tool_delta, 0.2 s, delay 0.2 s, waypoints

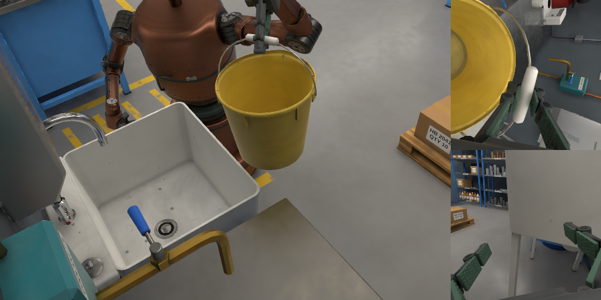R -469 1325 1347, 75 7 -65, -59 -35 -73, 138. L 19 629 960, -16 52 -84, -24 -85 -47, 12. Camera 1918, -8 72 69, 99 11 0

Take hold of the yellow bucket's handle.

R501500500500500500500 L404545530501496502488
